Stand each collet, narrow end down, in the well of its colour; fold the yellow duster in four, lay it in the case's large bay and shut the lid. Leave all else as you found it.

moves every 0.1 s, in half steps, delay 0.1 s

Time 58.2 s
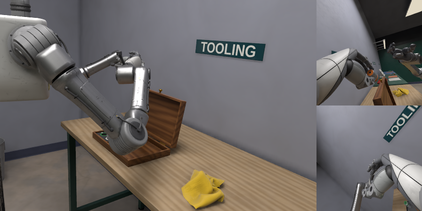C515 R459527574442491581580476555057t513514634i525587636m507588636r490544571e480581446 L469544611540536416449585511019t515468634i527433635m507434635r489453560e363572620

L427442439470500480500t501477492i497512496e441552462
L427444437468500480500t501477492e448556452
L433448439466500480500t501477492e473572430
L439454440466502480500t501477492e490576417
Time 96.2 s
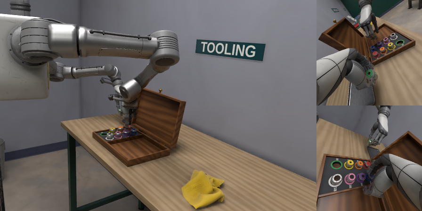C515 R469608553500600501503499600045t514520634i526581635m507581635r489546566e507508463 L449609611500600495434503575024t515471634i526431635m507430635r489453560e347561627

R522456396500524500500r500498504 L472498386500524500500t501476492
R525456398498528500500 L472496386500520500500t501475492
R525460398498530500500 L472496388500518500500t501475492
R525462398498528500500 L474496390502516500500t500475492
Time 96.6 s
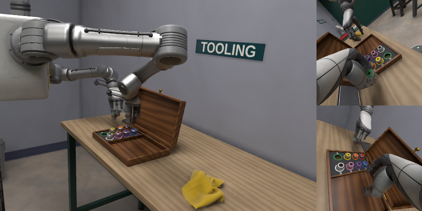C515 R474599532499600501521499598046t514520634i526582635m507582635r489544571e509505439 L443609588499600497447502585024t515471634i525431635m506430635r489453560e346565625

R523464398498524500500 L474500390502516500500t500475492
R518472414498518500500 L477506401502518498500t500475492
R513478435496514498500e486470441 L480516419502518498500t500475492
R507488465e492478473 L487530453502512500500t500475492
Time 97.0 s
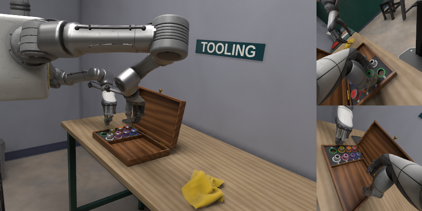C515 R479592513500600501536499593046t514520634i526582635m507582635r489543571e506499420 L438610567500600499458501591024t515471634i525431635m506430635r489453560e349572621

Re498492494 L493542482t500475492
R500498500 L496530498t500475492
R498498500500500500500 L498512500t500475492
Lt500475492
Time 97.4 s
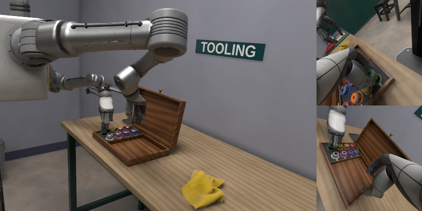C515 R480591511500600500538500592046t514520634i526582635m507582635r489543571e505498419 L437617563500600500461500592024t515471634i525431635m506430635r489453560e349575619

Lt500475492
R498500498 Lt500475492
L498500502t499475492
L500504504t499475492
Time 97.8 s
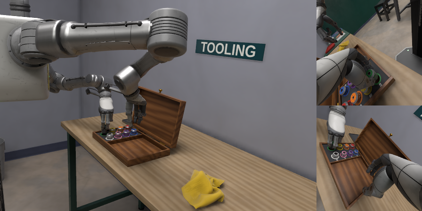C515 R480591510500600500538500592046t514520634i526582635m507582635r489543571e505498419 L437617563500600500461500592024t515471634i525431635m506430635r489453560e349575619

L500510504t499475492
L498514500t499475492
L498516498t499475492
L498518498t499475492
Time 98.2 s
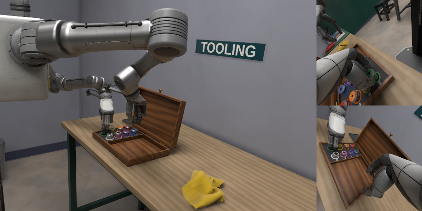C515 R480591510500600500538500592046t514520634i526582635m507582635r489543571e505498419 L437620564500600500461500592024t515471634i525431635m506430635r489453560e349576618

L498514498t499475492
L498510500t499475492
L498504500t499475492
Lt499475492
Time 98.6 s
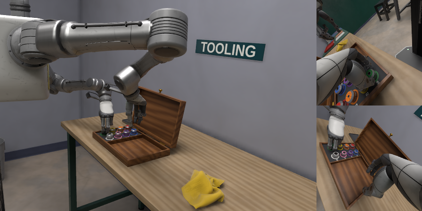C515 R480591510500600500538500592046t514520634i526582635m507582635r489543571e505498419 L437623564500600500461500592024t515471634i525431635m506430635r489453560e348577617

Lt498475492
Lt498475492
Lt498475492
Lt498475492
L498498500t498475492
L498500502t498475492
Lt498475492
Lt498475492
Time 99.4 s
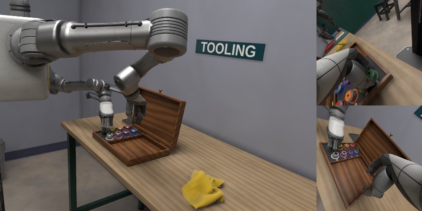C515 R480591510500600500538500592046t514520634i526582635m507582635r489543571e505498419 L437623564500600500461500592024t515470634i525430635m506430635r489453560e348577617

Lt498475492
Lt498475492
R502490500500502500500 Lt498486496i499507498m500507498
R512472505498504500500 Lt500499500i500501500m500501500
R527450510498506502500 Lt500501500i500499500m500499500
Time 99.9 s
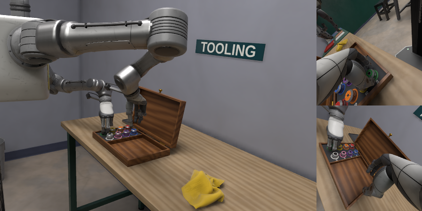C515 R481589511500600500540500592046t514520634i526582635m507582635r489543571e505496419 L437623564500600500461500592026t515471634i526430636m506430635r489453560e348577617

R537430513498508502500 L498496500
R545416515500510502500e481434493 L498486498t500500499i500499500
R545412515500512500500 L498464498t500501500m500499500
R541420513502512498500 L504444502498494502500t499504500i500496500m500496500
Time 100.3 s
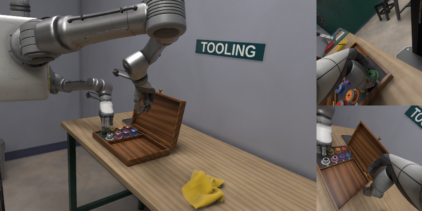C515 R491571514499600499547501588046t514520634i526582635m507582635r489543571e502484417 L437618564500600500461500592029t515473634i526428636m506428635r489453560e348576618

R533436510502512498500 L517434509496484506500t499507500i500492500m500492500r500502505
R521458507502508498500 L535430517495474508500t499507500i500491500m500492500r500503507
R508480501 L552424526495468510500t499504500r500503507
L558420532497464508500r500501506
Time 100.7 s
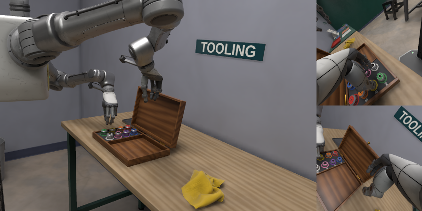C515 R495564516500600500551500586046t514520634i526582635m507582635r489543571e500479415 L443606567495600496447500585045t514480634i526419636m506419635r489456567e355571622

L558420530498462506500
L550422528500460504500
L546420525502460504500r500500501
L544416525504460502500
